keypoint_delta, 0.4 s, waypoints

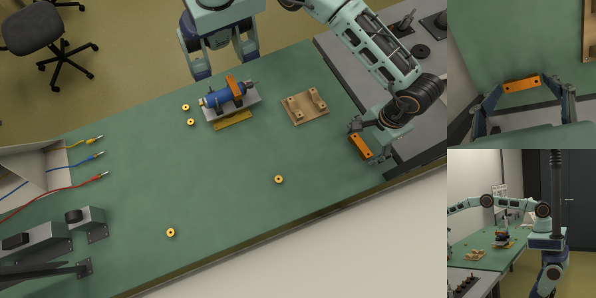R 351 763 291, -1 100 0, -42 0 91, 105. Base. Camera 789, -10 93 36, 99 11 0

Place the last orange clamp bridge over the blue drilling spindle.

R500500500483500538517500462 B500500500
